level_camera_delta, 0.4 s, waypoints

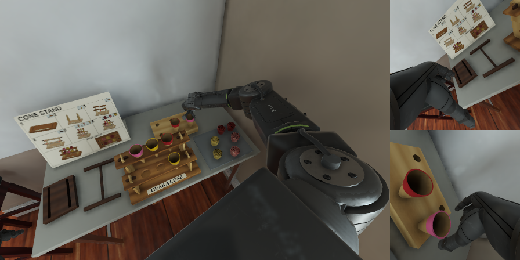R -30 622 617, 24 95 19, -64 1 77, 45, tips 13 0 105, 13 79 105, 5 36 62, -8 34 55, -18 32 50. L -470 511 -6, 0 100 0, 57 0 -82, 81, tips 13 10 103, 18 -89 104, 3 -89 105, -11 -90 102, -24 -88 86. Base. Head -34 52. Camera 773, 0 78 62, 100 0 0

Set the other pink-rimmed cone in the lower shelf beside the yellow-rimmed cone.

R500533500500500500494t500504500i500496500m500500500l500500500 L500500500 B500500500 E501500
